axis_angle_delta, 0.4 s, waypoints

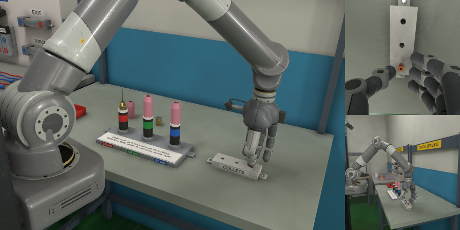R 571 -236 62, 0 1 -100, 98 22 0, 25, tips 0 -25 176, 30 23 178, 0 23 178, -30 23 178. Camera -243 -601 570, 70 58 -41, 65 -76 3

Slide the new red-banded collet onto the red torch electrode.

position: 0.0 0.1 -1.1; rotation: -0.40 -0.59 0.71 0.6; gripper: 2.5; thumb: 0.0 0.1 0.0; index: 0.0 0.0 0.0; middle: 0.0 0.0 0.0; ring: 0.0 0.1 0.0
